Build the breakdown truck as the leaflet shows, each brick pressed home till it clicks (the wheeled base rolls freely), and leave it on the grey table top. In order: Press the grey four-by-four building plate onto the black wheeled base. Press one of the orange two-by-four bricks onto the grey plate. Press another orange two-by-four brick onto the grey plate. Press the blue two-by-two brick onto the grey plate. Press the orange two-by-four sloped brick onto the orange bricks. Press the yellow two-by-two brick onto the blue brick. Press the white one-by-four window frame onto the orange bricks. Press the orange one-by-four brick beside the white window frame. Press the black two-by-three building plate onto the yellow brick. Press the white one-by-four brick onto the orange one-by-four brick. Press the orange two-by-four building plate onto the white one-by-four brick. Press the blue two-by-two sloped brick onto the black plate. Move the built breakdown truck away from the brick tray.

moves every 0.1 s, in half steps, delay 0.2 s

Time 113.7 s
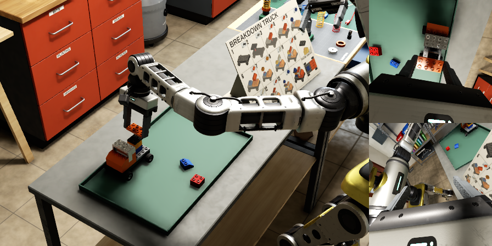C539 R602706624461548421430540559110e676729668 L460758561488598485422500563063e515707516

L492514494
L500510502
L500506500
L500504500
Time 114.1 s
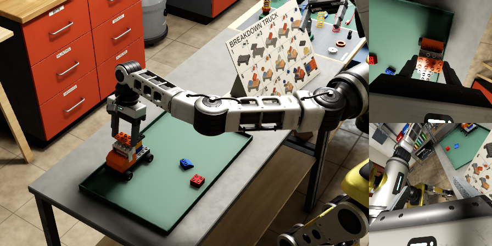C539 R602706624461548421430540559110e676729668 L454761555488598484420500560063e515708517

hold
hold
hold
hold
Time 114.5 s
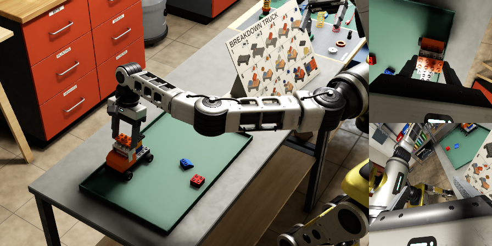C539 R602706624461548421430540559110e676729668 L454762556488598484420500560063e515708517

L498486496
L494476490
L492486486500498498500
L490504486
L492512492500500500500
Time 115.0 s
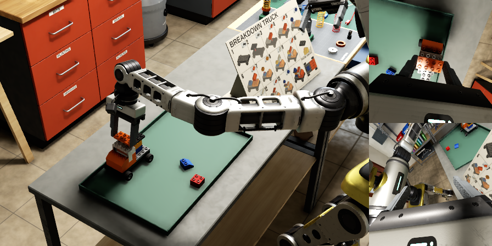C539 R602706624461548421430540559110e676729668 L453759554488598484420500560063e515707517

L498512498
L500510500
L500508500
hold
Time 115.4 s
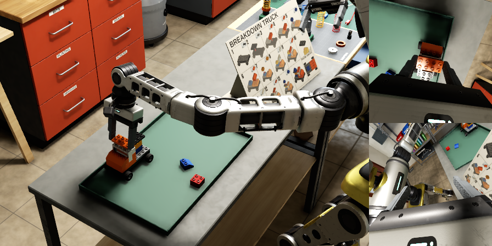C539 R602706624461548421430540559110e676729668 L452761553488598484420500560063e515708517

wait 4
L500502500
L500504500
L500506500
L500508500
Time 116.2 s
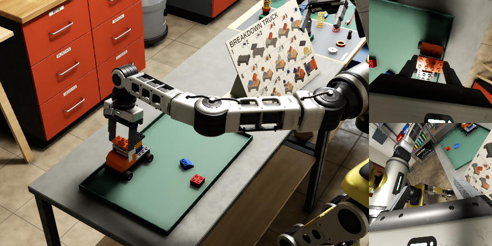C539 R602706624461548421430540559110e676729668 L452762553488598484420500560063e515708517

L502512498
L502518496
L502526494498500498500
L502532492
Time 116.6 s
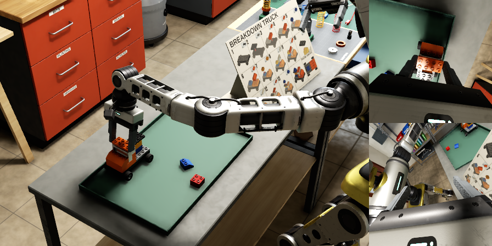C539 R602706624461548421430540559110e676729668 L452763553488598485420500560063e515709517

L502532490
hold
hold
hold
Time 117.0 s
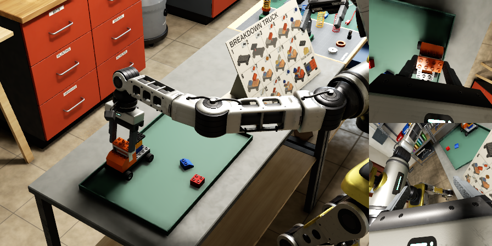C539 R603706624461548421429540559110e676729668 L452764553488598485420499560063e515709517

hold
hold
L502532490
L502534490
L502534490496500494500
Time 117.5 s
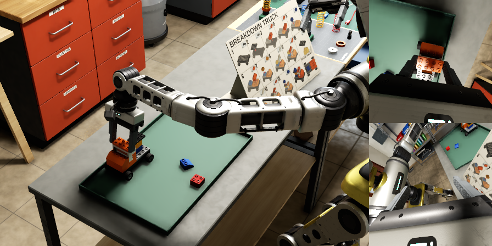C539 R603707624461548421430540559110e676729668 L452764553488598485420499560063e515709517

L502536488
hold
hold
hold
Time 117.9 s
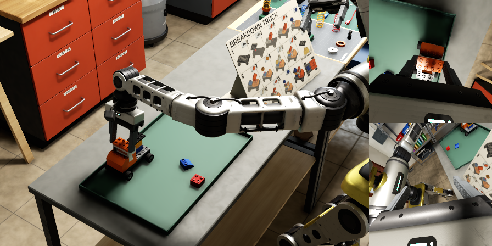C539 R603706624461548421429540559110e676729668 L452764553488598485420499560063e515709517

hold
hold
hold
hold
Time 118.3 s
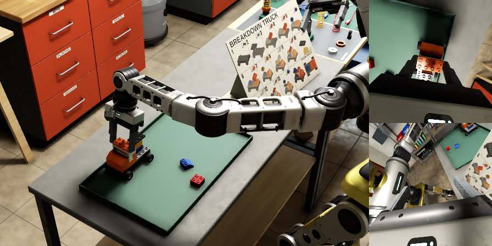C539 R603706624461548421429540559110e676729668 L452764553488598485420499560063e515709517

hold
hold
hold
L502534488
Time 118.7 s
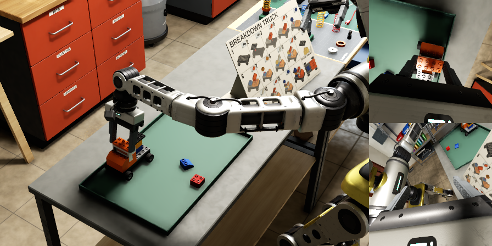C539 R603706624461548421429540559110e676729668 L452764553488598485420499560063e515709517

L500526490498500496500
L500518492
L500508496498500498500
L502502500500500498500
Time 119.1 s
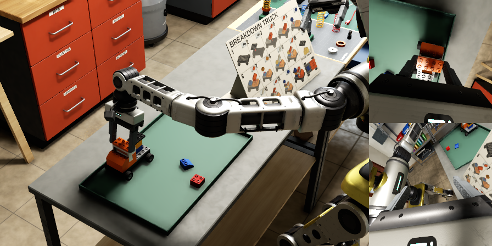C539 R603706624461548421429540559110e676729668 L452764553488598485420499560063e515709517

L506500506
L512500516
L522500528
L530500540
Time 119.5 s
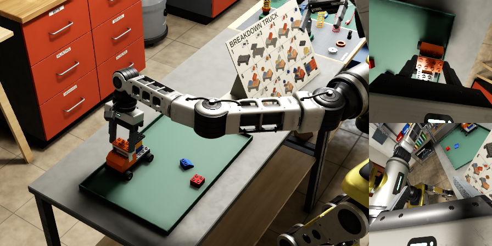C539 R602706624461548421430540559110e676729668 L452764553488598485420499560063e515709516

L537500550e500494510
L543500556e498490516
L545500559
L545500559
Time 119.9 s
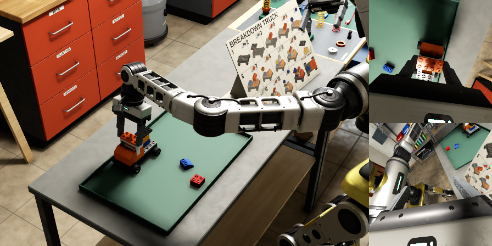C539 R602706624462548421430540559110e676729668 L458764561488598485420500560063e515709518

L539500552
L532500544
L524500532
L516500520
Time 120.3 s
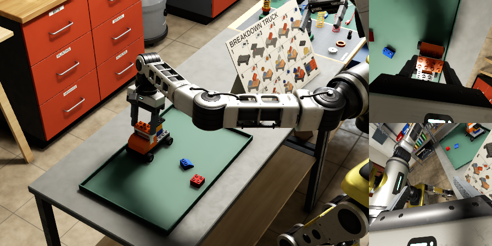C539 R602706624461548421430540559110e676729668 L468764574488598484420500560063e514708523

L506500508
hold
L500500500
hold
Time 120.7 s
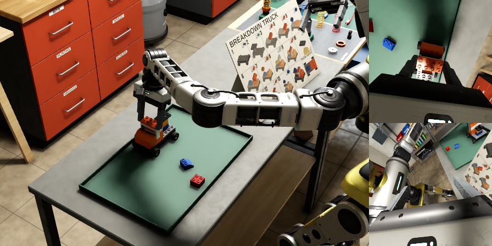C539 R602706624461548421430540559110e676729668 L471764579489598485420500560063e514708525

hold
L500500500
hold
L500500500500500500511
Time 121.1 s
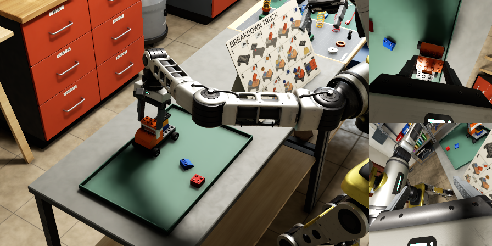C539 R602706624461548421430540559110e676729668 L471764579489598485420500560063e514708525

hold
hold
hold
L500496500
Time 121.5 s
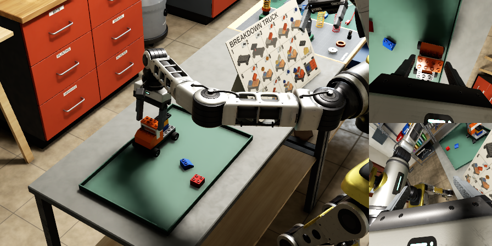C539 R602706624461548421430540559110e676729668 L471764579489598485420500560074e514708525

L502472498
L508448494498502502500
L530454476492512506500
L551474455488524510494
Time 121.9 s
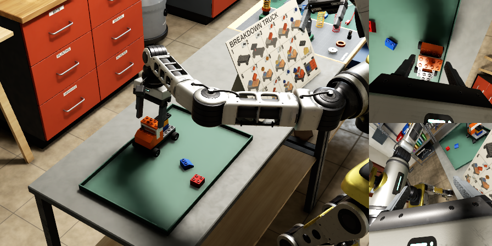C539 R602706624461548421430540559110e676729668 L472760578488598485420500560074e514707525

L563498445486528512500
L567516443486530514482
L565534445486530514500
L563548445486528514492
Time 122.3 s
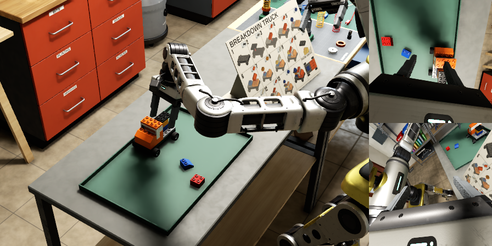C539 R602706624461548421430540559110e676729668 L483755569477595479432499573055e516706513

L557562451490524512500
L548570461492520510500
L532568476494514506500
L516560490498508502500
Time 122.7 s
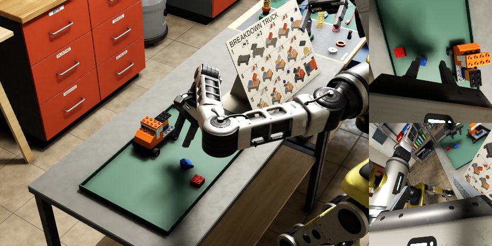C539 R602706624461548421430540559110e676729668 L496767558462590478448499585046e520710500

L506538496
L502516498
L500504500
hold
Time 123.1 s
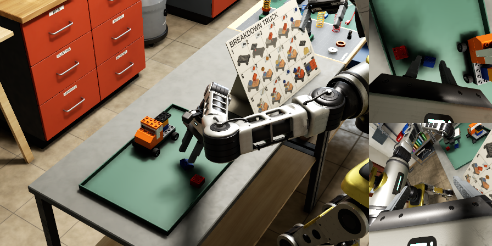C539 R602706624461548421430540559110e676729668 L499777556459589478453500588046e521713497

hold
hold
L500518500
L500536500
L500536500
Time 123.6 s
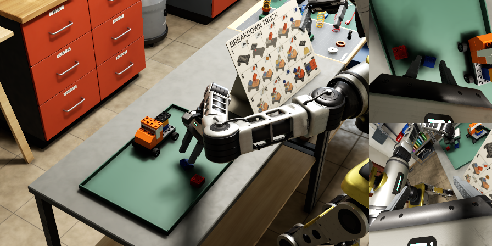C539 R602706624461548421430540559110e676729668 L499778556460589478452500588046e521713497

L500524502e494498510
hold
L500502500
hold
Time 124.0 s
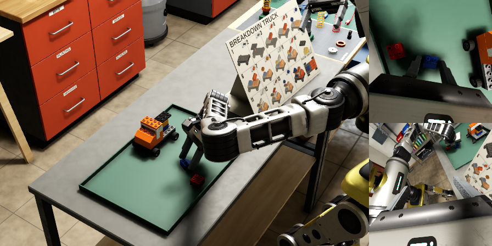C539 R602706624461548421430540559110e676729668 L499784556460589478452500588046e520713499

L500500500500500500472
hold
hold
hold
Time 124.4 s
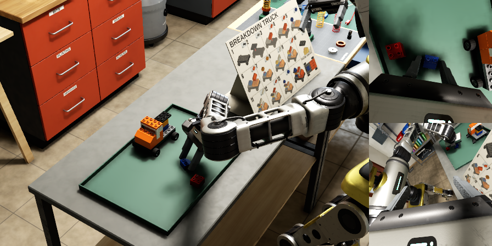C539 R602706624461548421430540559110e676729668 L499785556460589478452500588041e520713499

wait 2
L496470504500508500500
L492440508500518500500
L488432518500534500500
L482438526500550500500
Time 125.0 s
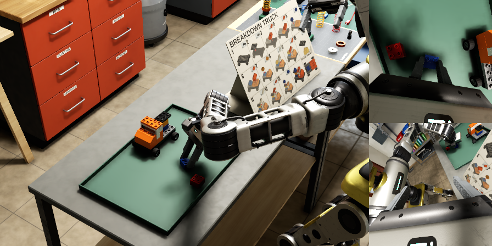C539 R602706624461548421430540559110e676729668 L499782556459589479455500589031e520713498

L480448530500560500500
L480458530500562500500
L480464530500560502500
L480468530500560502500
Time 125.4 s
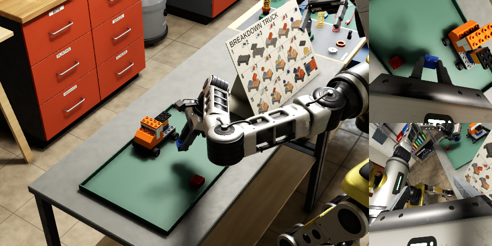C539 R602706624461548421430540559110e676729668 L495769561455589494487500599031e523711493

L482474530500560500500
L484476530500560500500
L484478528500562500500
L484480528500562500500
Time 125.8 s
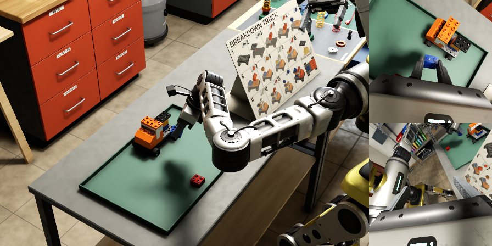C539 R602706624461548421430540559110e676729668 L491761568456589515532500595031e526711488

L486484528500560500500
L486486528500560500500
L486486528500562500500
L488488526500562502500
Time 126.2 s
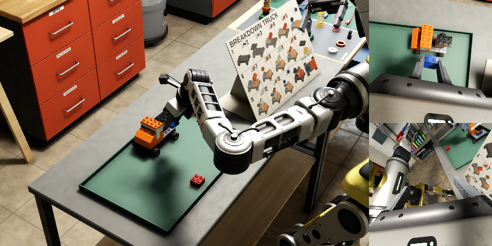C539 R602706624461548421430540559110e676729668 L488757574468589533571500570031e526711487

L488490526500560502500
L488490524500560500500
Re500502500 L488494524500562500500e480486538
L488496524500562502500
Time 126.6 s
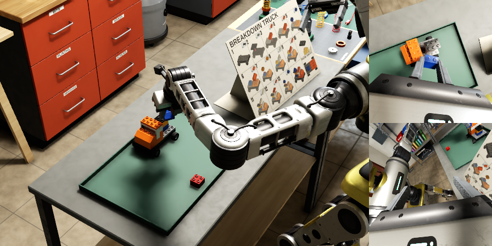C539 R602706624461548421430540559110e676729668 L485754580485589544595500532031e524711491

L488496524500560502500
L490504522500560500500
L488508520500560500500
L488514518500558502500
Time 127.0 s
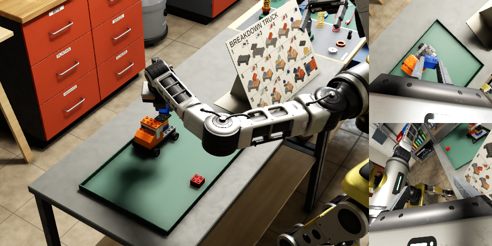C539 R602706624461548421430540559110e676729668 L483753585506589546599500486031e519708500

L492526516500548502500
L494536512500534500500
L496530504500518500500
L498518500
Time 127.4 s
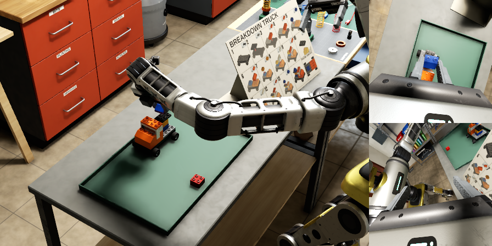C539 R602706624461548421430540559110e676729668 L480757589524589539585500447031e515708514

L498508500
L500506500
L500504500
hold
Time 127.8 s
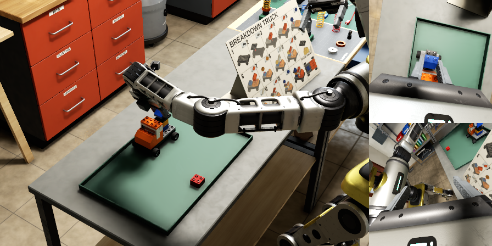C539 R602706624461548421430540559110e676729668 L480761590528589537580500440031e515710518

hold
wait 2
L500504500500502500500
L502508500502502498500
L502508500
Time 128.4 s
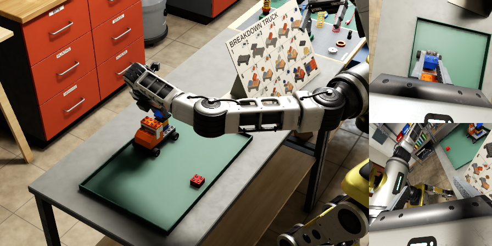C539 R602706624461548421430540559110e676729668 L480762590527589537580500440031e515710518

L500508500500500500500
L500512498
L502520498496500500500
L502526496
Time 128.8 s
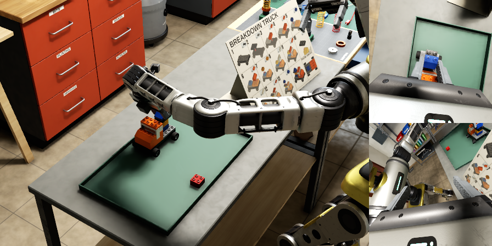C539 R602706624461548421430540559110e676729668 L480763590528588538580500440031e515710518

L504528494494502500500
L502530492
hold
hold
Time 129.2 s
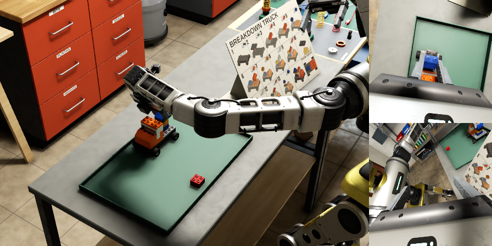C539 R603706624461548421430540559110e676729668 L480764590528588537580500440031e515711518

hold
hold
L502522496496500500500
L502514496498500500500
L500508498500500498500
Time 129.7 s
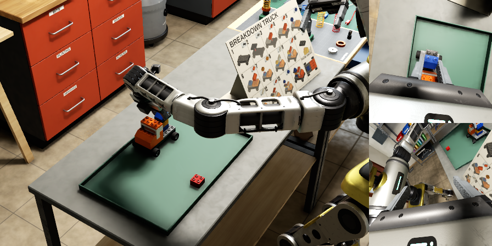C539 R603706624461548421430540559110e676729668 L480764590528589537580500440031e515711518

L500502500502500498511
L500500500
L500494500
L498474498
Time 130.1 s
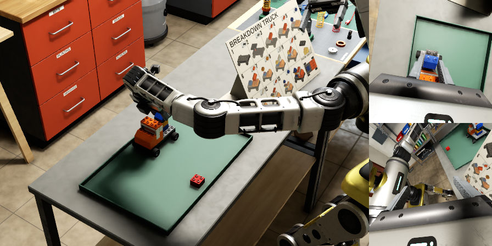C539 R602706624461548421430540559110e676729668 L480764590528588538580500440042e515711518

L494456494e502480498
L482454476502500500500e500480496
L470468458502500498536
L470492458502500496500
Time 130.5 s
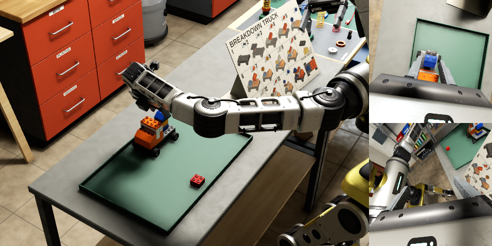C539 R602706624461548421430540559110e676729668 L479759589528588538580500440042e515709517

L478510472504500498500
L488516486
L496510494
L500504500
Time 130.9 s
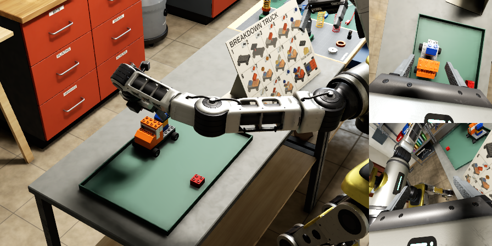C539 R602706624461548421430540559110e676730668 L474756582530587540580500440078e515708516

hold
hold
L500528500498500500500
L500554500
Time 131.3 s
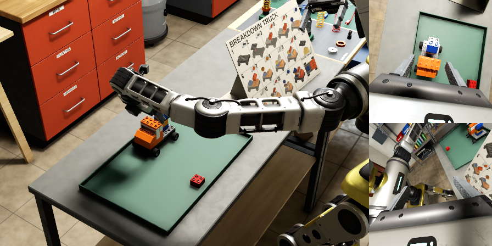C539 R602706624461548421430540559110e676730668 L473757581529587540580501440078e515709516

L500560500
L500550500
L500536500
L500526500
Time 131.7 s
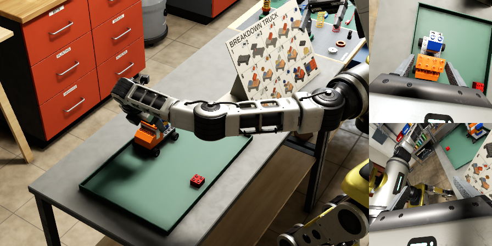C539 R602706624461548421430540559110e676730668 L473768581530587539580500440078e515712517

L500514500
hold
hold
L500498500500500498472
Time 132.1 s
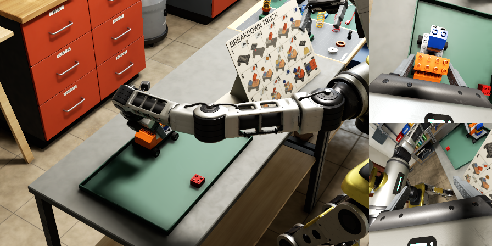C539 R602706624461548421430540559110e676730668 L473772581530587540580500440078e515714517

hold
L500500500
hold
hold
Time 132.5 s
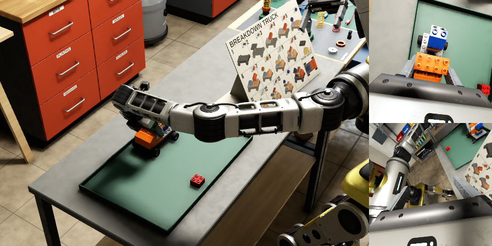C539 R602706624461548421430540559110e676730668 L473772581530587539580499440063e515714518

hold
L504480512500498500500
L508460528500496500500
L517456556500492500500
